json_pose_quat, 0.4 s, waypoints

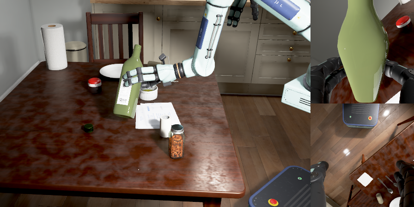R 530 49 328, 0 0 -100, 0 100 0, 152, tips 0 -92 177, 15 90 178, -15 90 178. L 603 661 158, 66 70 -29, 42 -66 -63, 70, tips 0 52 176, 15 -41 178, -15 -41 178. Camera -348 1399 696, 66 -60 -46, -67 -74 1
{"right": {"position": [0.530, 0.049, 0.328], "rotation": [0.000, 0.000, -1.000, 0.000], "gripper": 0.152, "thumb": [0.000, -0.092, 0.177], "index": [0.015, 0.090, 0.178], "middle": [-0.015, 0.090, 0.178]}, "left": {"position": [0.603, 0.661, 0.158], "rotation": [0.413, -0.802, -0.039, -0.429], "gripper": 0.070, "thumb": [0.000, 0.052, 0.176], "index": [0.015, -0.041, 0.178], "middle": [-0.015, -0.041, 0.178]}}

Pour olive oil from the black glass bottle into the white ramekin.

{"right": {"position": [0.530, 0.048, 0.329]}, "left": {"position": [0.571, 0.719, 0.181], "rotation": [0.328, -0.805, -0.157, -0.469], "gripper": 0.056, "thumb": [0.000, 0.020, 0.170], "index": [0.015, -0.019, 0.173], "middle": [-0.015, -0.019, 0.173]}}
